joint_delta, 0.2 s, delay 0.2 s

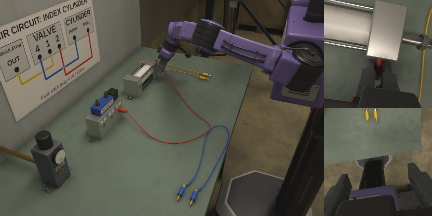R joints 170 34 54 109 9 -114 92, 337 -126 1230, 0 0 -100, 0 -100 0, 94. L joints 105 4 62 70 -68 -71 87, 624 -20 918, 38 0 -93, -1 -100 0, 14. Torso joints 734. Base. Camera 172 1063 1529, 31 -75 -58, -93 -38 0

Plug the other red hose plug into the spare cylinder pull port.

R499500500500499500500500 L498499500497500501497515 B500500500
